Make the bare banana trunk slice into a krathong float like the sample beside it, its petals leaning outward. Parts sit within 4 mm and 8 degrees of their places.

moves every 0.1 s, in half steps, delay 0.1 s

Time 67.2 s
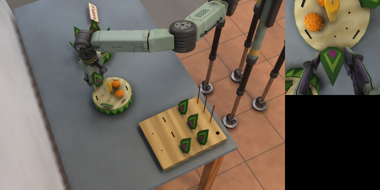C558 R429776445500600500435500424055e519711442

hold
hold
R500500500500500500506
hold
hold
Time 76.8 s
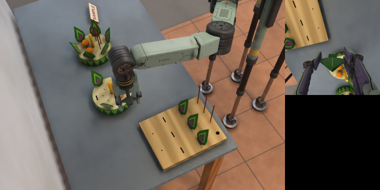C558 R468743397500600502401500484055e549703432

R454500528498538501500
R454500528498538501500
R452502530500538500500
R452502530500538500500
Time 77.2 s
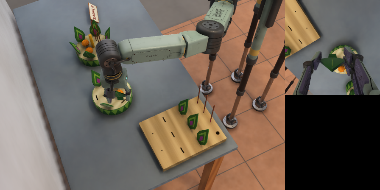C558 R458743402500600501401500512055e540704434

R452504530500538500500
R452506530498538501500
R454508528498538501500
R455508530498540501500
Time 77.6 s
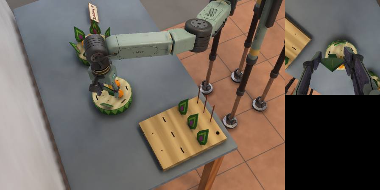C558 R448744409500600501408500539055e531705438

R455510530500538500500
R455512530500538500500
R455516530498538501500
R455518530498538501500
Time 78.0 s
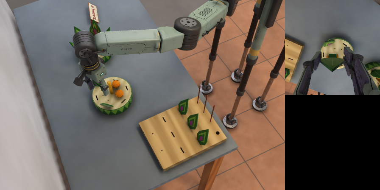C558 R438746415500600501423500564055e522707442

R458522528498538501500
R463528527500538500500
R468534525500538500500
R472540522500540500500
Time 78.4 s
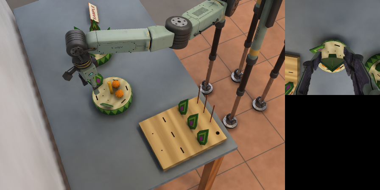C558 R430752421500600500444500583055e514710446

R480552516500536503500
R486560511500530503500
R494558505500518500500
R497546502500508500500
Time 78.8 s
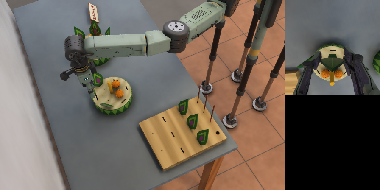C558 R426763424500600500465500594055e512715446

R498526501
hold
hold
hold
R503506500
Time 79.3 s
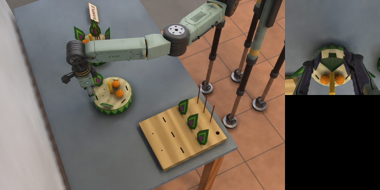C558 R425767424500600500467500594055e513718445

R503514500
R503516500
R502514499
R502510499
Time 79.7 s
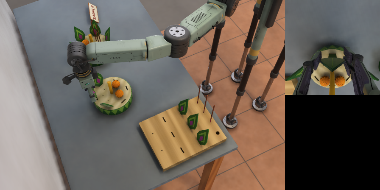C558 R426770425500600500467500594055e514719444

R500510500
hold
hold
hold
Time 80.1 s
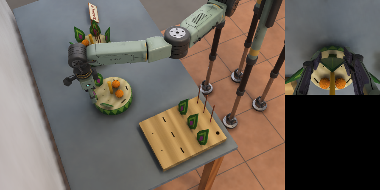C558 R426772424500600500466500594055e514720444

R500508500
R500518500
R500522500
R500518500
hold
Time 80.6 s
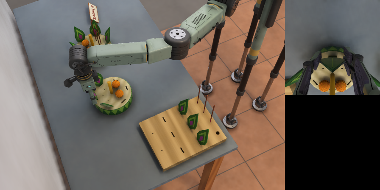C558 R426775424500600500466500594055e514721443

hold
hold
R500500500500500500506
hold
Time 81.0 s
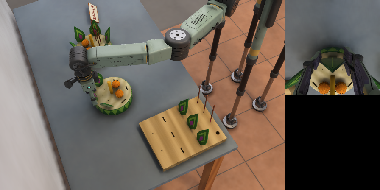C558 R426776424500600500467500594055e514722443

hold
hold
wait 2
R500484500
R500464500
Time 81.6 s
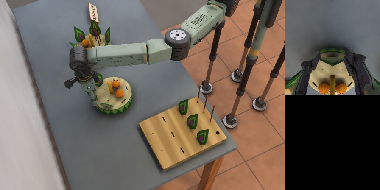C558 R426775424500600500467500594061e514722443

R500444500
R500434500
R500426500500498500500
R504418499498496501500
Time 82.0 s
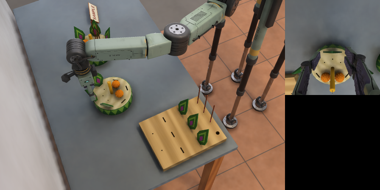C558 R426764424500600500466500594061e513717445

R516414501498488504500
R529410498496476508500
R550412496496470511500
R568422496494468512460
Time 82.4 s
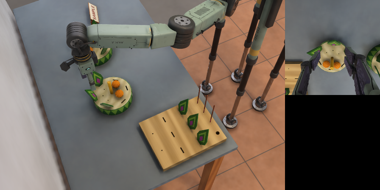C558 R430745424495600497455500589061e517708445

R583432493493464511460
R591444493493464511460
R598456492493466511500e613470470
R602464491492466509500e615474479
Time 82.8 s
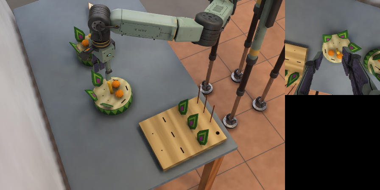C558 R448731423488599489434500575044e538698437

R605470492492464509500e608488482
R608474492491464507500e606502483
R607480490491466507500e602500491
R608486489489464506500e605490504
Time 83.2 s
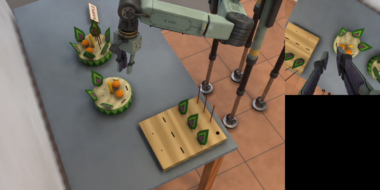C558 R470725421485597479418500557021e562695433

R611490489488464504500e598502505
R609494491488464504500e590520501
R609500491488464504500e588522505
R612504491487464503500e584520510
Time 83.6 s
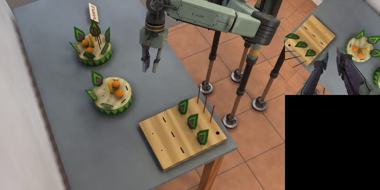C558 R493723420487593466406499534021e583696434

R611508492488464501500e582516517
R608514492488464501500
R606524493487464500500
R602534494486464498500
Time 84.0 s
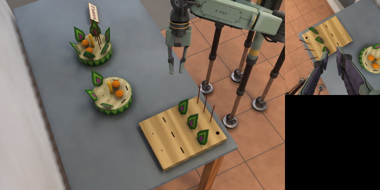C558 R515725418495589455400499509021e601699437

R589544497489466499500e568502538
R574552498490470497500e558496538
R553558499493478498500e544490534
R531556501496488498500e525498519
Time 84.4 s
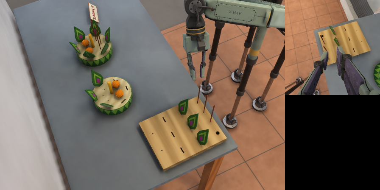C558 R533735417507585448401500486021e616700445

R514550502499494498500
R506540501
R500524500
R500510500500500500500
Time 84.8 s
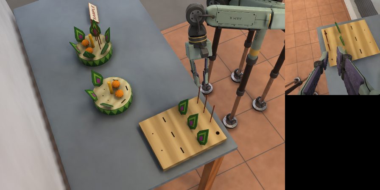C558 R536745418510584447402500482021e620701447

hold
hold
R500514500
R500532500
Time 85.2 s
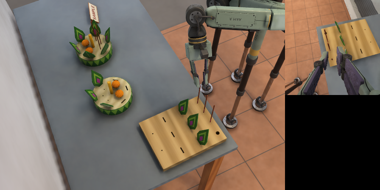C558 R536745418510584447402500482021e620702447

R500548503
R500552503
R500544500
R500530500
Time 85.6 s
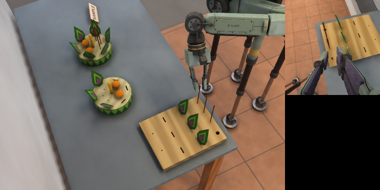C558 R536755418510584447402500482021e620705446

R500514500
hold
hold
R500500500500500500479
hold
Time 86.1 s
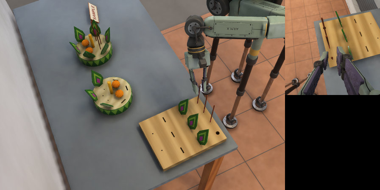C558 R536758418510584447402500482021e620706445

hold
hold
hold
hold
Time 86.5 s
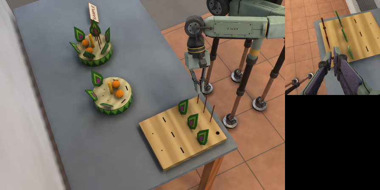C558 R536758418510584447402500482004e620706445

hold
hold
hold
hold
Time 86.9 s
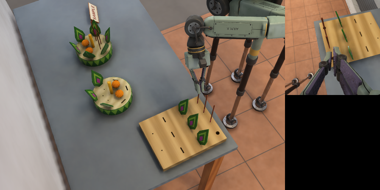C558 R536758418510584447402500482003e620706445

R500486500
R500470500
R500460500
R497458500
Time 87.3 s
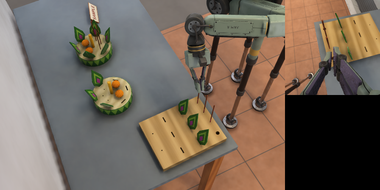C558 R536755418510584447402500482003e620705446

R488456501500504500500
R477452503500508500500
R455448504498516501500
R434446506498526501500
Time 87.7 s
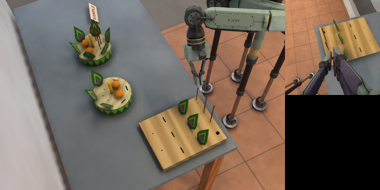C558 R534746418508584447401500484003e619701446

R414448506497532500500e441492467
R405456508498536501500e433500463
R396462510498536501500e429498464
R398468509498536501500e427504465
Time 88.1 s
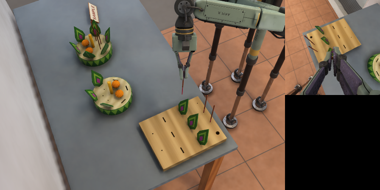C558 R517735420496584446400500506003e607699440

R395474508498536501500e423510466
R392480508498536501500
R391484509498536501500
R392488511498536504500
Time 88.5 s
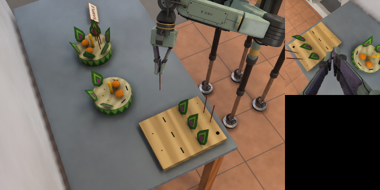C558 R495729421483584448405500531003e591699434

R392494511498534504500
R391500509500534503500
R393508510500534503500
R395514511500536503500
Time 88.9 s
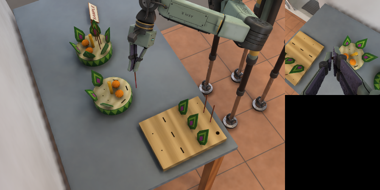C558 R472727424470583454416499554003e575700431

R396524513498534504500
R399532513498534504500
R410542512500530503500
R427548511498526501500
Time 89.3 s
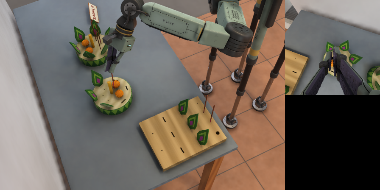C558 R449732427458583462432499573003e560705429

R451548508498518501500
R471542505500510503500
R488536501
R496532501
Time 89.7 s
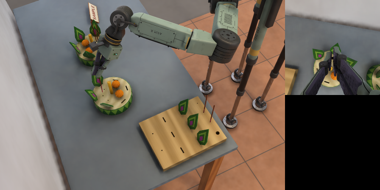C558 R438741428453582468443499582003e553711428

R499520498
hold
hold
R504506502
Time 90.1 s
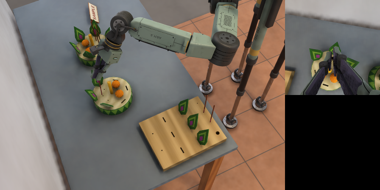C558 R437746428452582468443498582003e553713428

R506514501
R503516500
R500512500
R500510500
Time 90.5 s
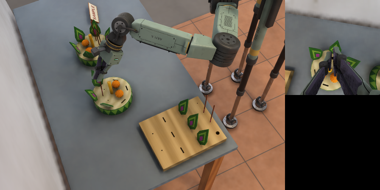C558 R438748429452582468443498582003e553714427

R502510499
R502508499
hold
hold
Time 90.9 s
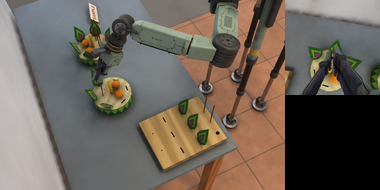C558 R438750428452582468443498582003e554715427

hold
R498508501500502497500
R497518500
R497522500
R500518500
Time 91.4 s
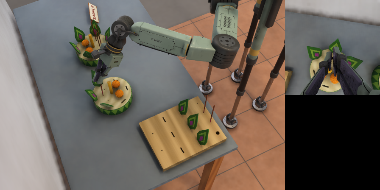C558 R437752428453583469443499582003e553716427

R500510500
hold
hold
R500502500500500500512
hold
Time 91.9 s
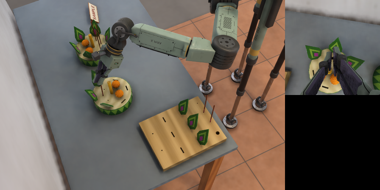C558 R437754428453583469444499583003e553717427

hold
hold
hold
hold
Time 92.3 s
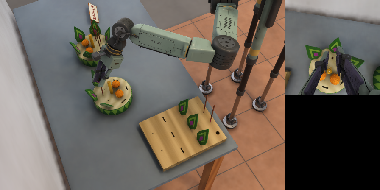C558 R437754428453583469444499583018e553717427

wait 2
R500482500
R501462502
R504448502
R506444501
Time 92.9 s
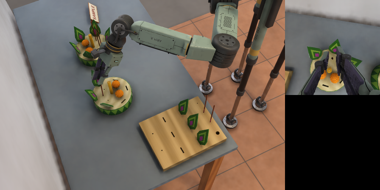C558 R438749429453582469444499583018e553715427

R509452498
R518454496500498500500
R539454492500492500500
R563448489500486500500
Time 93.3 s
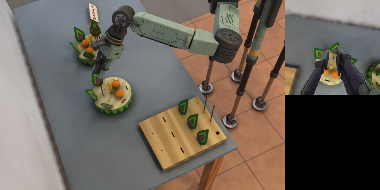C558 R441739428453583468443499582018e554710428

R586450484499482498500e561478500
R599456481500480497503
R605468479502478499500
R608474476502476499500
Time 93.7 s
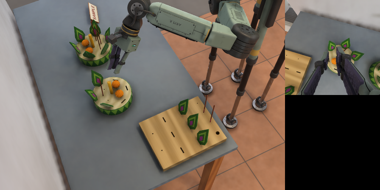C558 R459728425458583462432499574020e567705429

R613480475502476499500
R616484476500476497500
R613490475500478497500
R613494475500476497500
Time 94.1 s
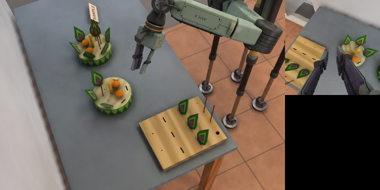C558 R483724420465583456421499561021e586703431

R614500474502476499500
R614506474502476499500
R614512474502474499500
R614518474502474499500
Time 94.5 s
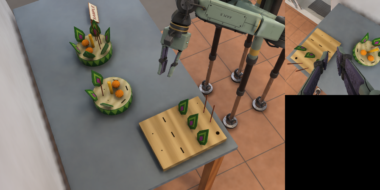C558 R507724415473583451412499547021e605705436

R612526474500476497500
R609534473500474497500
R598544477502476499500
R587552478502478499500
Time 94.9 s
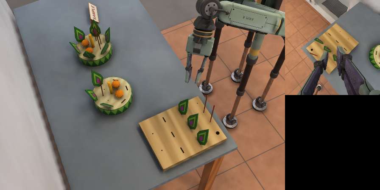C558 R530730409483583447405500530021e622711445

R562554485502484499500
R537552492502488499500
R515544496
R506538498e506524501
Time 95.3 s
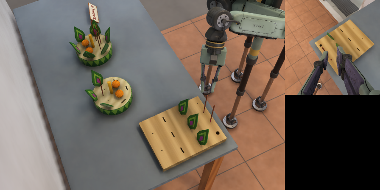C558 R541741407489584447402499520021e632719451

R502522499e502516499
R500508500e499506498
hold
hold
R500516500
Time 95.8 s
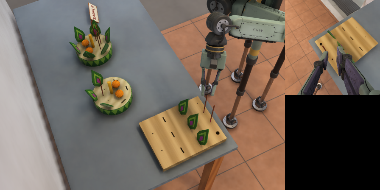C558 R541745406489584447402500520021e633723451

R500532500
R500546500
R500550500
R501544502
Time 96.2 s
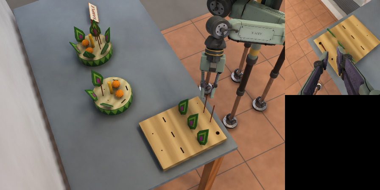C558 R541751406489584447402500520021e634726451

R501532502
R500516500
R500506500
hold
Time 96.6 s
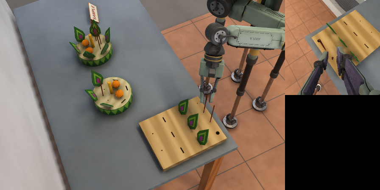C558 R542758406489584447402500520021e635729452

R500500500499500498479
hold
R500500500500500500500
hold
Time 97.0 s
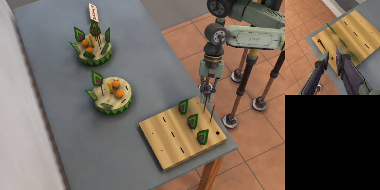C558 R541758406489584446402500520014e635729452

hold
hold
hold
hold
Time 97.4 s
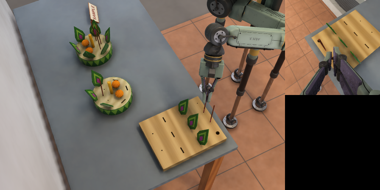C558 R542758406489584446402500520003e635729452

hold
hold
R500484500
R500468500
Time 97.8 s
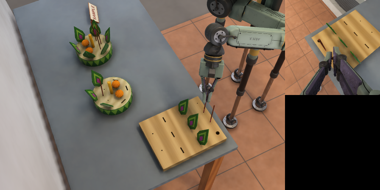C558 R542758406489584446402500520003e635729452

R500456500
R497456502
R489452509500504500500
R480448516500510500500
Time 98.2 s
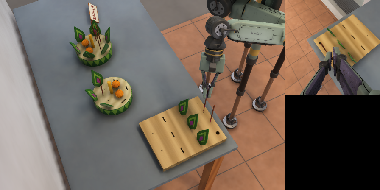C558 R541749407489584446402500520003e634725451

R460442526500516500500
R439444532498520501500
R419446536498522501500
R408452531498522501500
